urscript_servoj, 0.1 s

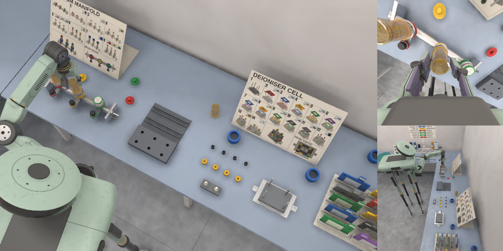R joints -77 104 75 94 75 103 140, 676 236 163, 0 1 -100, 31 -95 -1, 46. Torso joints 602. Base. Camera -63 -516 1771, 38 12 -92, 25 -97 -2
servoj([-1.3400, 1.8213, 1.3156, 1.6484, 1.3008, 1.7983, 2.4517])
rq_move(157)
set_torso([0.602])
set_base([0.000, 0.000, 0.0000])

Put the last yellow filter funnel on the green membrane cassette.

servoj([-1.3394, 1.8214, 1.3154, 1.6470, 1.3000, 1.7990, 2.4522])
rq_move(146)
set_base([0.000, 0.000, 0.0001])
